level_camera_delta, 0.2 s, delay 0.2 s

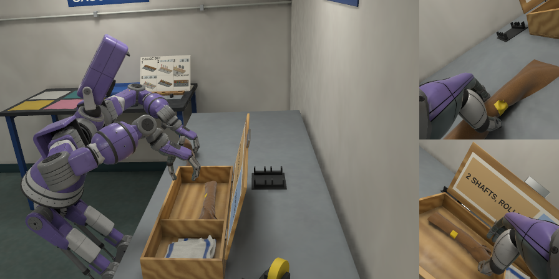R -125 594 1184, 5 100 -1, 100 -5 -1, 52, tips 15 13 124, 21 80 125, 4 80 126, -12 80 122. L -143 745 1727, -1 100 -5, -100 0 9, 29, tips 19 -18 125, 19 -64 126, 3 -59 126, -13 -56 122. Base. Camera 1628, -2 37 93, 100 6 0

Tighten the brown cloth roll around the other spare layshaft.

R499500500500500500499t500500500i500500500m500499500r500500500 L500480500500500500485t500461487i501522492m501512495r501505498 B500500500
